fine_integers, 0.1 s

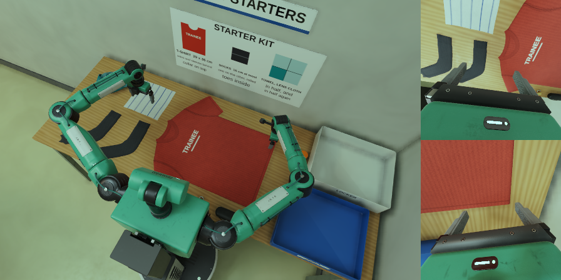R 747 -312 933, 9 0 -100, 99 11 9, 110. L 570 416 1141, 0 0 -100, 0 -100 0, 110. Base. Camera -118 -246 2303, 45 17 -88, 40 -92 3
74676,-31241,93348,20522,22833,948,11000,57049,41576,114102,31401,5,-27,11000,0,0,0

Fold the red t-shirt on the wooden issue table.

73696,-31692,93318,21722,22449,438,11000,57048,41592,114082,31387,6,-22,11000,0,4,-6
